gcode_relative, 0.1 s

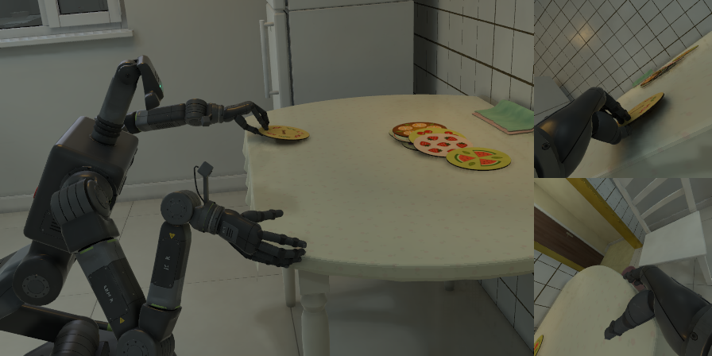R 577 -337 801, 92 32 -24, 27 -93 -23, 96, tips 15 -12 123, 21 106 124, 4 106 125, -13 107 122, -28 104 102. L 573 453 792, 69 1 -72, -72 -1 -69, 7, tips 15 -31 125, 22 -52 126, 5 -54 125, -12 -54 120, -27 -49 109. Camera 503 -1451 1333, 3 94 -35, 100 -6 -8

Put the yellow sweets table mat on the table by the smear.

T2 G91 G1 X0.0 Y0.0 Z0.0 A0.0 B0.0 C0.0 S0.0
